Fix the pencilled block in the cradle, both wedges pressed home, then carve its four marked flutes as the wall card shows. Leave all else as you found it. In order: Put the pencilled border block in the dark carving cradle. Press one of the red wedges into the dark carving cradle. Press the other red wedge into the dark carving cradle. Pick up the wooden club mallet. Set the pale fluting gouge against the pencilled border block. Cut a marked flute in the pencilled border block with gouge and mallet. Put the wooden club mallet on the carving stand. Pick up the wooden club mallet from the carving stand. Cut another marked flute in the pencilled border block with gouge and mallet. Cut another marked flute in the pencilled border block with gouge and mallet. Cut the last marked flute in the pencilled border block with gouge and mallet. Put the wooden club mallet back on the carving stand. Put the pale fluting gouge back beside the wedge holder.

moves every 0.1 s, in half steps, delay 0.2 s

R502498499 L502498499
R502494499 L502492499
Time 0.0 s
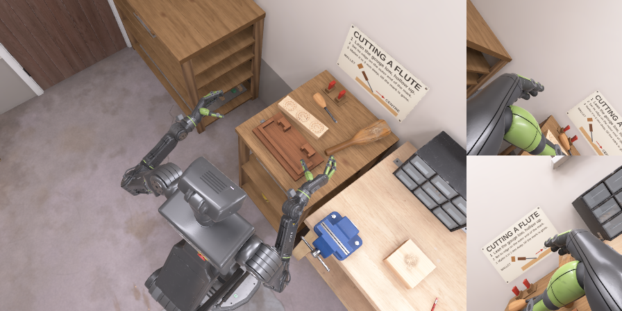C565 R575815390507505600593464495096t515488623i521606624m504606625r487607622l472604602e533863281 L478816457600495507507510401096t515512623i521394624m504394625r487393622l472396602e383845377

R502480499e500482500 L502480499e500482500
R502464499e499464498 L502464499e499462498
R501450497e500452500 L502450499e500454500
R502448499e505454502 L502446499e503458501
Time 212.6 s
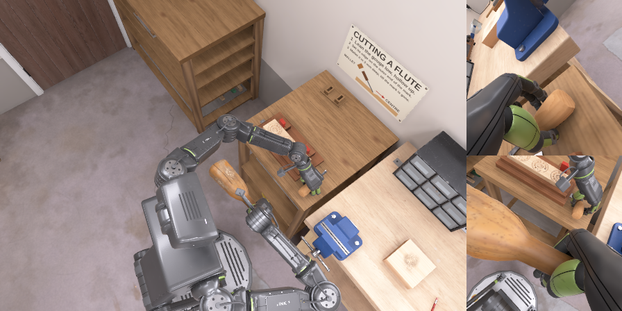C565 R506812336457590500567532567000t513549619i521543623m506535617r489544618l473546608e559777262 L572855374510599506440501580035t515480625i523428625m506432625r490460566l479461560e485793414

Lt503470491i499514497m499510495r500500497l501500497
Lt502471491i499515497m499513495r500500497
L498496496t503468488i498518495m499515494r500500497l501499497
Lt504463485i498521494m500518493r500500497
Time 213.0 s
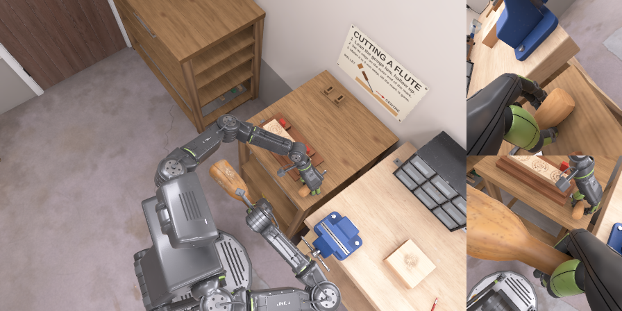C565 R506813336457590500567532567000t513549619i521543622m506535617r489544618l473546608e559777262 L572855374510599507440501580030t515476624i524429625m506432625r490460564l479461558e485793414

Lt504462484m500518492r500500497l500500498
L499494498t504461484i498522493m499519492r500500497l500500498
L496488497t505460483i497522493m499520491l500500498
L495478496t505459482m499520491r500499497l500499498
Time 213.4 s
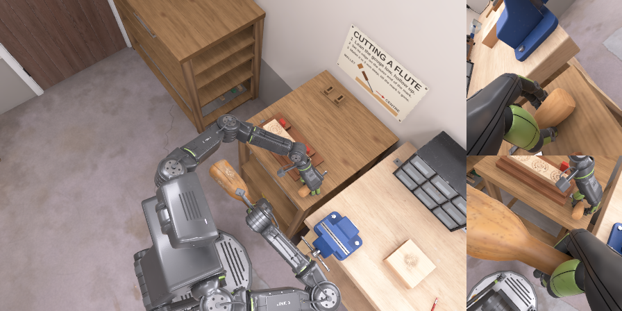C565 R506812336457590500567532567000t513549619i521543622m506535617r489544618l473546608e559777262 L572855374510599506440501580030t515475624i525429625m507433625r490460560l479460555e485793414

L494458494t505458481i496523492l500499498
L493440495t506458480m499521490e498470513
L488430495t507453476i497526491m499523489r500499499l500499499e497464515
L481430499498502501500t507451474i497528490m498525488e492464518
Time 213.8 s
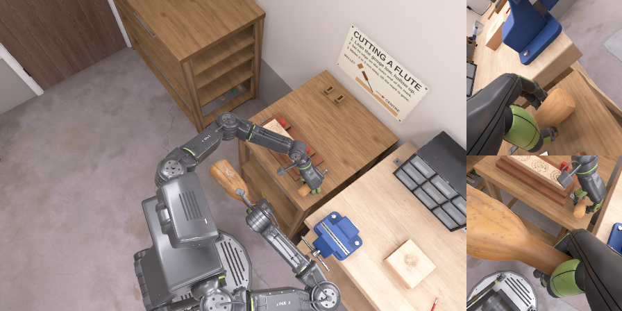C565 R506812336457590500567532567000t513549619i521543622m506535617r489544618l473546608e559777262 L572849374510599506440501580029t515475624i524429625m506433625r490459557l478459552e484791415

L468436508497502504500r500499499e482472521
R499494498 L455448517495502507500m502523488r499499499
L440456528492502511500t505451473i497529489r499499499
L430464538491504512500
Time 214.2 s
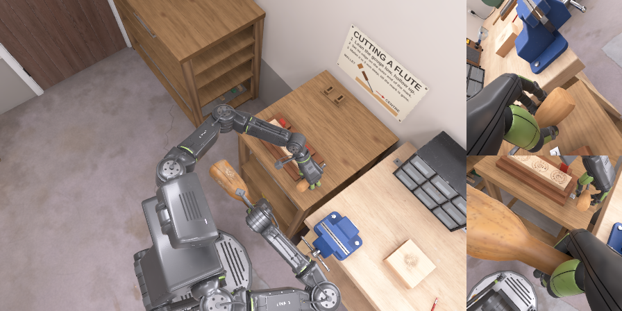C565 R506812336457590500567532567000t513549619i521543622m506535617r489544618l473546608e559778262 L567835375508600505441501580027t517475624i523429625m498436624r490458556l478458551e481784420

L423470546489504513500
L418474554488504516500
L416480559487506518500t503452474m506521489r500499500
L419484560487506518500e442488520
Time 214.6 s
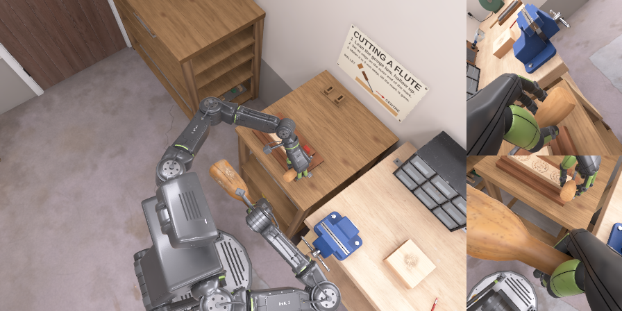C565 R506813336457590500567532567000t513549619i521543622m506535617r489544618l473546608e559778262 L551829384499600498442502582027t517475624i524429625m499436624r490458556l478458551e470781427

L422488558489504517500e448486517
L429490554490504515500
L438498545491504514500t502452474m506522488
L448504535492504511500
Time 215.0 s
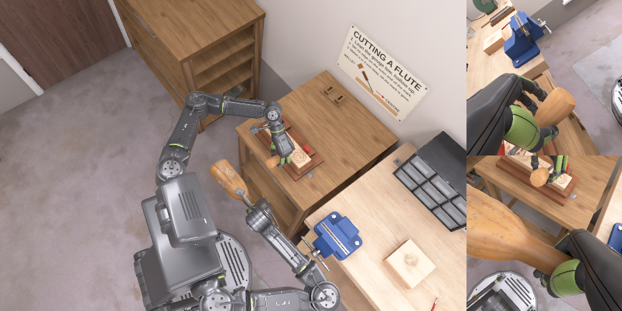C565 R506813336457590500567532567000t513549619i521543622m506535617r489544618l473546608e559778261 L534826397487599489445502584027t516475624i524429625m499436624r490457556l478458551e457779432

L464512522495502507500m502522489
L475516513497502506500i496524490m495519491
L485512506t515454476i497522491m497521490
L492506502t518455476m500524488
